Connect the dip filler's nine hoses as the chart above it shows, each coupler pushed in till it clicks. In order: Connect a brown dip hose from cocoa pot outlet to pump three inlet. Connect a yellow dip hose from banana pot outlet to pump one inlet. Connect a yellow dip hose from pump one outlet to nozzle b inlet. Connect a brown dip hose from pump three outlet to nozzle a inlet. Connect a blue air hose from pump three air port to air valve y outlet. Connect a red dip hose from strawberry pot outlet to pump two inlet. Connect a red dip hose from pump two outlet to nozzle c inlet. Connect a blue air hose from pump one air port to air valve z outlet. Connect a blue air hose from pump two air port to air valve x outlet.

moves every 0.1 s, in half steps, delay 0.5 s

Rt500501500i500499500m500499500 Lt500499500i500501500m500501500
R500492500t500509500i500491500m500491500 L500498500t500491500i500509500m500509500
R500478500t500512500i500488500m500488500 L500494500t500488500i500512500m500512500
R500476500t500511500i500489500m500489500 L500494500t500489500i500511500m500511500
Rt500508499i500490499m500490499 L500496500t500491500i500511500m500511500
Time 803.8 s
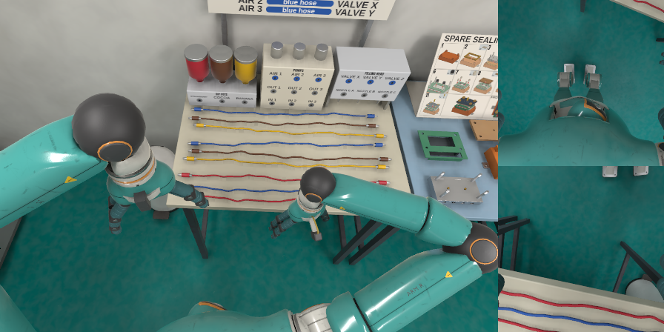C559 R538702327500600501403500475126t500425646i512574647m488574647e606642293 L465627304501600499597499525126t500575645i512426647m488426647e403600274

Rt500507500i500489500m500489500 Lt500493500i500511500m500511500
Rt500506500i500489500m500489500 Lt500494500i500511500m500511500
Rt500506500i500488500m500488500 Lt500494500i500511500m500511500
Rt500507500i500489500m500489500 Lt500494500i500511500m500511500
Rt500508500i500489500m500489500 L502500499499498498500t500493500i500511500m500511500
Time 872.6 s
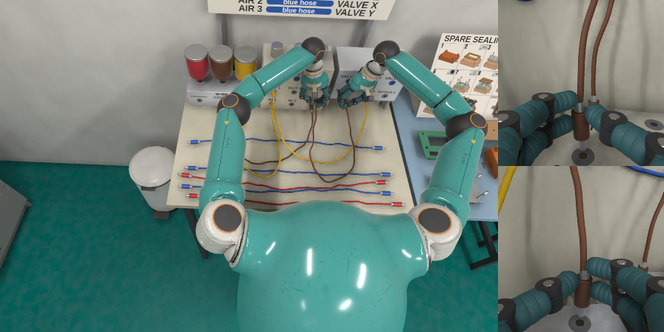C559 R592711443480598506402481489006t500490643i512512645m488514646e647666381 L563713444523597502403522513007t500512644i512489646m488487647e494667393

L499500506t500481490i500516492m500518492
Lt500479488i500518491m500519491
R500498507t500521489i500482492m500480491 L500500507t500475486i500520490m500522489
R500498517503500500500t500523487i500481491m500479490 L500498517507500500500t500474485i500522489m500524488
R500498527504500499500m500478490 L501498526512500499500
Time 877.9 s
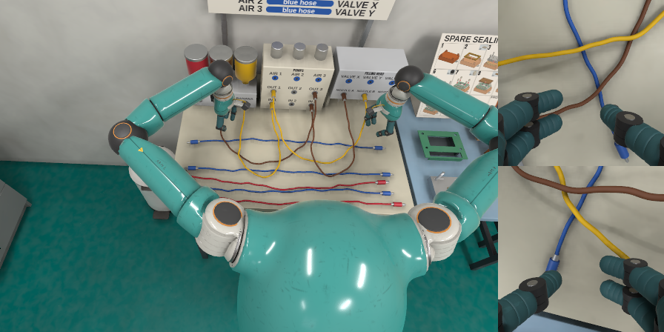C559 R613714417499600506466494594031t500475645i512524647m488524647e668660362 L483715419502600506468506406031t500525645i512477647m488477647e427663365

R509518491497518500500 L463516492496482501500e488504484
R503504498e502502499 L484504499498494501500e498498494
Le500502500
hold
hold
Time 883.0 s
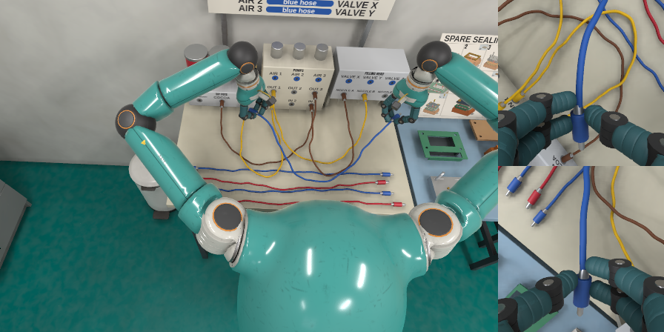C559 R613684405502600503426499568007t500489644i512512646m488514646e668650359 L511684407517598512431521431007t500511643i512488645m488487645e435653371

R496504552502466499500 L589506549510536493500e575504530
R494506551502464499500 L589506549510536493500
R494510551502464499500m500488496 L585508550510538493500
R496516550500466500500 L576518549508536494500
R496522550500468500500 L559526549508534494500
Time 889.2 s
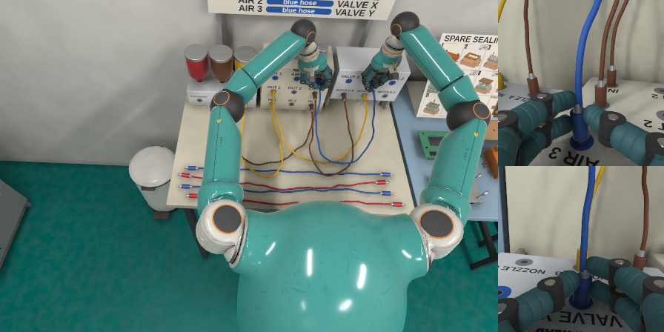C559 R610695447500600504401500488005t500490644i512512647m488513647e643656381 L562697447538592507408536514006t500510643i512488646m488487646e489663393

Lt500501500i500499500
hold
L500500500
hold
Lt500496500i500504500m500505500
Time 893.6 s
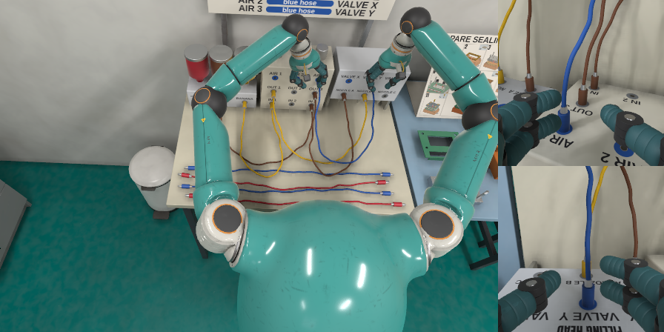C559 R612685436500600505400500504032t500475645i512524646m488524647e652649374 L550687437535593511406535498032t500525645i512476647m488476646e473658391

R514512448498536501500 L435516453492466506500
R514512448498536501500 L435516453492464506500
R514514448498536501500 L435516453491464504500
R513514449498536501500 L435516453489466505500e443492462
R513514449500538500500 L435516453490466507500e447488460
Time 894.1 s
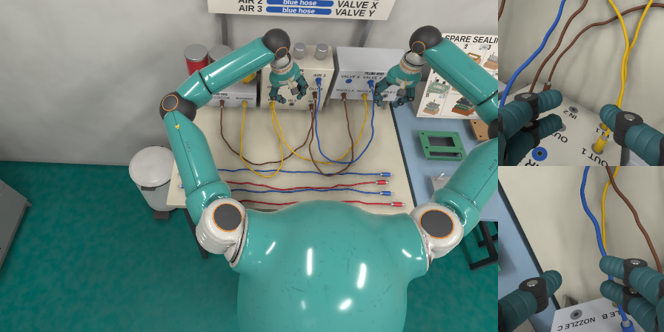C559 R616689421501600504407499537031t500475645i512523646m488524647e663650365 L532689423526596514411529466031t500525645i512476647m488476646e454659385

R516514450500538500500 L435516453492466506500
R514520451498536501500 L436522455492466506500
R513526453498536501500 L435528458491466504500
R514534458498536501500 L436536462491466504500
R515544460498536501500 L434544466492466506500
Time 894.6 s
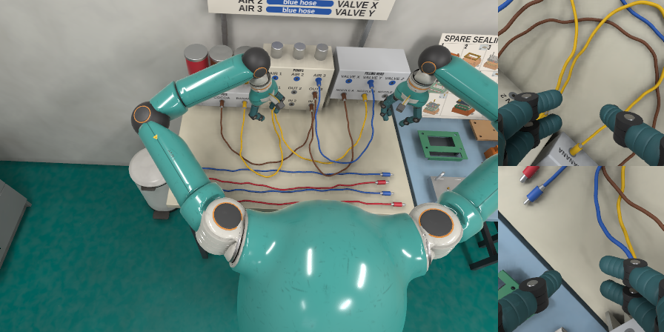C559 R620692407502600504425499566031t500475645i512523646m488524647e671649354 L515694411517598514426522437031t500525645i512476647m488476646e439658375

R515552462498536501500 L434552469492464506500
R514556465500536500500 L435556470492464506500
R514558468500536500500 L435558470492466506500
R516558467500536500500 L435558470492466506500
R514556465498536501500 L435556470492466506500
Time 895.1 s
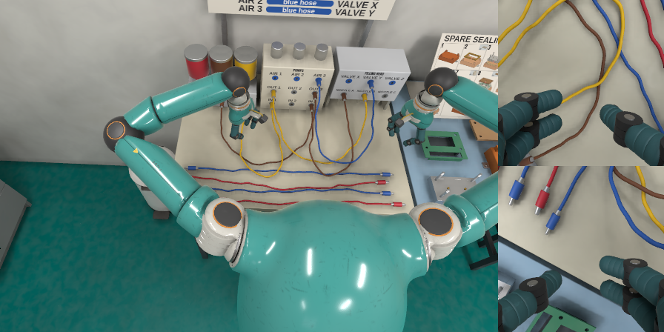C559 R623699396502600503449499586031t500475645i512523646m488524647e676649345 L499701400509599511446515417031t500525645i512476647m488476646e428657364

R513556466498536501500 L437556471491466504500
R512552469500532500500 L443550475492470503500
R511542475500526500500 L452542478495474503500
R507524485500516500500 L471524487498484504500
L490508497
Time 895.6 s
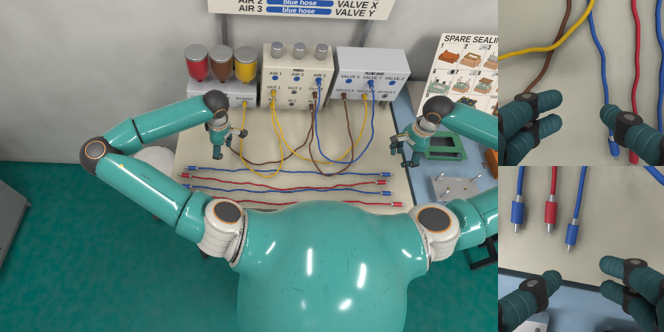C559 R627714387503600502480499598031t500475645i512523646m488524647e680651336 L481716392501600506476506403031t500525645i512476647m488476646e418658350

R500500500
hold
L500500500 B499500500
B491502500
B476506500
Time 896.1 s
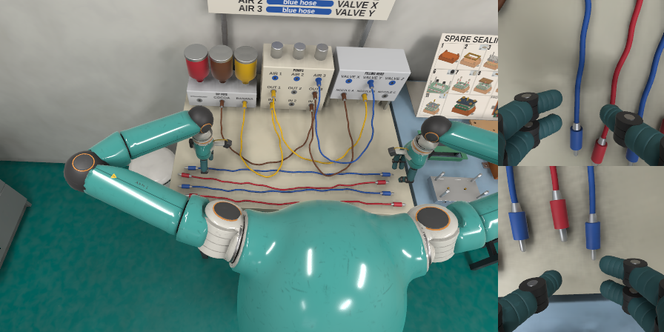C559 R630725381503600501503499600031t500475645i512523646m488524647e682652331 L469726386497600501497501400031t500525645i512476647m488476646e413656339

B462510500
B454512499
B455512499
B464509500
B479505500
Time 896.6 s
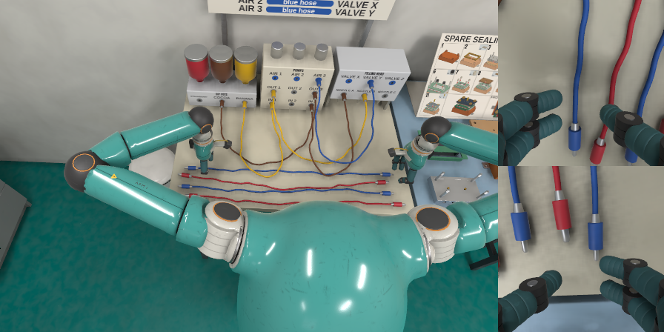C559 R629725378503600500503500600031t500475645i512523646m488524647e681652326 L468726383497600500497500400031t500525645i512476647m488476646e412656335

R502504506
hold
hold
hold
hold
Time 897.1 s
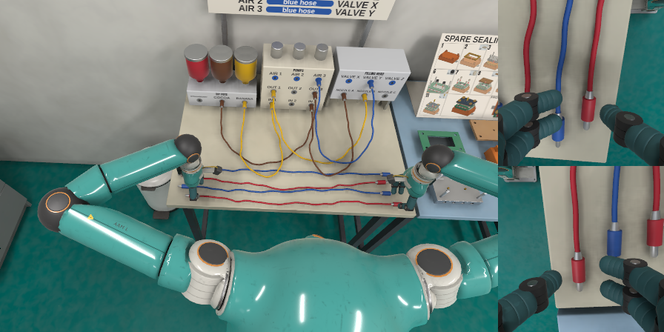C559 R623724356503600501503498600031t500475645i512523646m488524647e676651308 L463726361497600502497501400031t500525645i512476647m488476646e407656316

hold
hold
hold
hold
R499518498t500504500i500496500m500496500 L495520493t500496500i500504500m500504500
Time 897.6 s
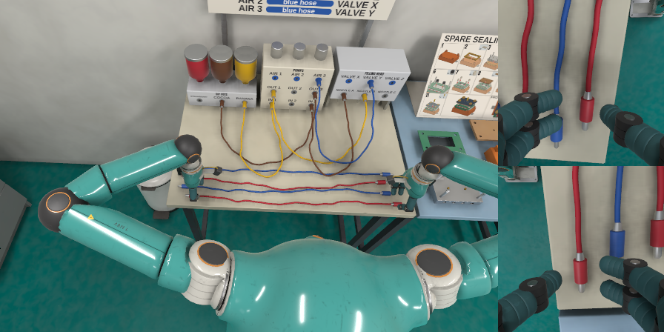C559 R624725356503600501503499600031t500475645i512523646m488524647e676651306 L463726362497600501497501400031t500525645i512476647m488476646e407656315

R497538500500502500500t500505500i500495500m500495500 L492538489499502498500t500495500i500505500m500505500
R498546501t500505500 L494546492
R498542501t500501500i500499500m500499500 L499542498t500499500i500501500m500501500
R500526500t500506498i500496499m500496499 L500528500t500494498i500505499m500504499
Rt500502500i500498500m500498500 Lt500488496i500510497m500510497
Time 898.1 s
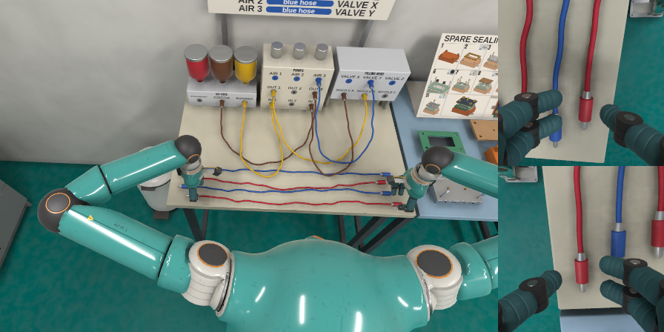C559 R624726356503600501503499600030t500476645i512523647m488523646e676652307 L462727361497600501497501400030t500524645i512477647m488477646e407656315

R500512500t500507498i500495499m500494498 Lt500481492i500516494m500516494
Rt500513495i500489497m500490496 Lt500483493
Rt500519492i500485495m500485495 Lt500489496i500509498m500510497
L500508497t500487495i500510497m500511497
R500506497t500514494i500490497m500488496 L500506497
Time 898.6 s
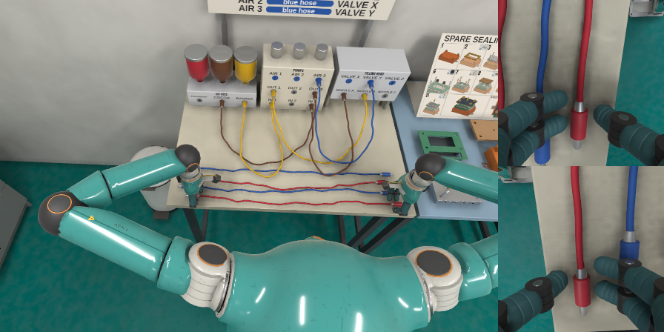C559 R623733356503600501504498600020t500481645i512518646m488519646e676654309 L462734360498600501496501400020t500518644i512482646m488482646e406658315

R498488497i500490497 L503490498t500486494i500511496m500513496
R494466499 L504468499498502501500
R483440507500492500500t500514494i500489496m500487496 L505452507501510502500
R469426515500480500500 L504450512500518500500
R456424521500472500500t500513494 L500462520500526500500
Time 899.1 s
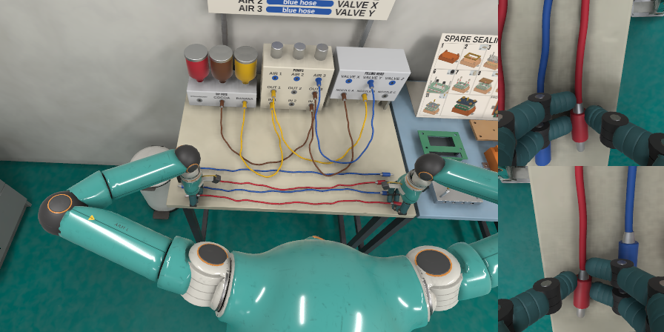C559 R623734357503600502504498600007t500489642i512512644m488514644e676655309 L462735361498600501496501400007t500511642i512488644m488486645e406658315

R450428526500468500500t500513494 L497474524500532500500
R448432527501466502500t500514494i500488496m500487495 L496482525500534500500
R450434526501464502500t500515493i500488495m500486494e473486551 L495482523500534500500
R450434526503464500500e470486554 L495482523501534502500
R448432527503464500500t500516492i500487494m500485494e468490555 L493482525501534502500
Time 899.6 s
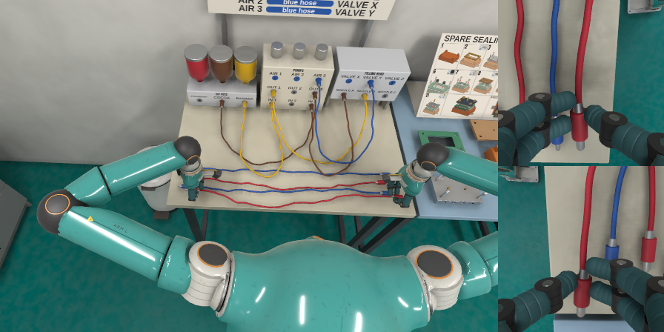C559 R618720358503600502494498600007t500489643i512512645m488514646e675653310 L463725362498600501487501401007t500511643i512488645m488486646e407656315

R448434527500466500500t500512495i500491496m500489496e462486557 L494482526500534500500
R448436527500466500500t500510496i500492497m500490497 L496484525498534501500
R448432527503464500500 L496482525501534502500t500485493i500512495m500514494
R449436524501466502500 L496484522501534502500
R466456517500476500500 L499488516500524500500
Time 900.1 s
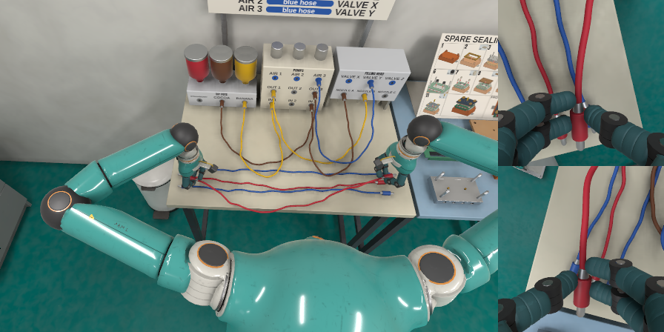C559 R604702365501600504463497593006t500489643i512512645m488513646e669651324 L461720369498600502457501410007t500511643i512488645m488486646e407657317

R486482508
Rt500512495i500490497m500488496
L499500498
Ri500490496
Rt500513495m500488495 B503500500
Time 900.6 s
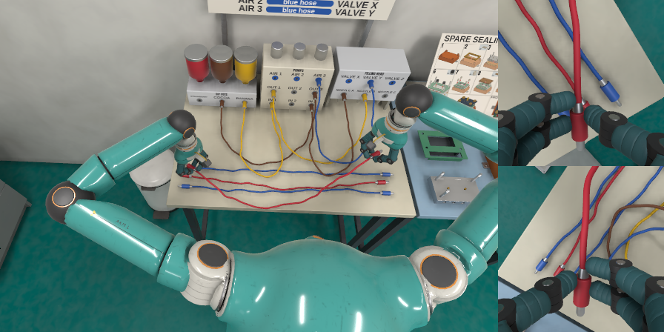C559 R591684372499600505436496577007t500488644i512512645m488514646e657646338 L460716375498600502431501428007t500511643i512488645m488486646e409657320

L500500500 B514500500
B529500500
B541501500
B544501500
B536500500
